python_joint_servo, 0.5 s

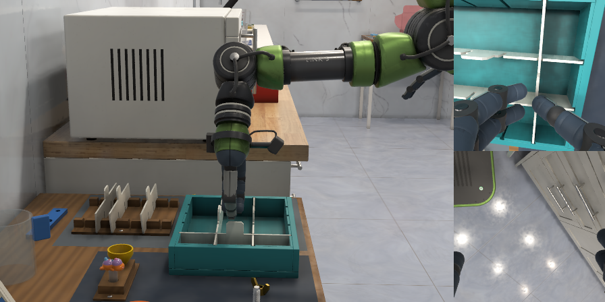R joints -4 -45 134 0 -110 -1, 195 -211 191, 34 3 -94, 94 8 34, 126, tips 0 -75 146, 12 74 147, -12 74 147. L joints 39 -13 100 -34 -85 -92, 282 443 98, 6 -9 -99, -57 82 -11, 5, tips 0 11 145, 12 -11 147, -12 -11 146. Torso joints 816. Base. Camera -370 1245 470, 62 -74 -25, -77 -64 1
right.servo_j([-0.074, -0.778, 2.345, -0.001, -1.920, -0.011])
right.gripper.move(0.126)
right.move_thumb(0.000, -0.075, 0.146)
right.move_index(0.012, 0.074, 0.147)
right.move_middle(-0.012, 0.074, 0.147)
left.servo_j([0.678, -0.226, 1.743, -0.591, -1.487, -1.599])
left.gripper.move(0.005)
left.move_thumb(0.000, 0.011, 0.145)
left.move_index(0.012, -0.011, 0.147)
left.move_middle(-0.012, -0.011, 0.146)
torso.move(0.816)
base.move(0.000, 0.000, 0.000)

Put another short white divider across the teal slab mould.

right.servo_j([-0.074, -0.778, 2.345, -0.002, -1.920, -0.012])
left.servo_j([0.487, -0.136, 1.743, -0.550, -1.345, -1.964])
left.gripper.move(0.009)
left.move_thumb(0.000, 0.013, 0.145)
left.move_index(0.012, -0.012, 0.147)
left.move_middle(-0.012, -0.012, 0.146)
